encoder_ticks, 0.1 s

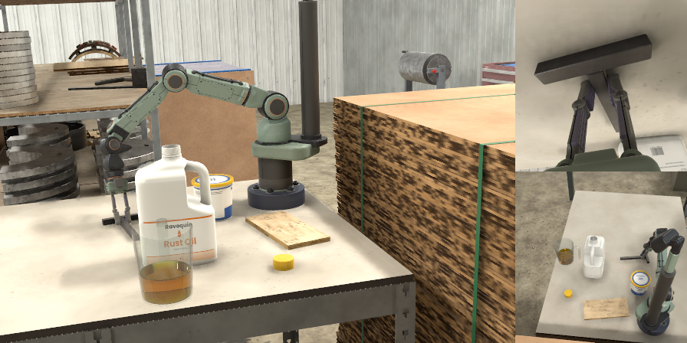R joints 42 65 -16 76 -44 37 -77, 354 -283 995, 20 28 -94, -82 57 0, 16. Camera 1567 902 1518, -83 -51 -24, -51 86 -4
2531,2786,1867,2908,1549,2469,1168,16

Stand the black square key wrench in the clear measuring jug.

2527,2730,1863,2932,1537,2497,1178,0
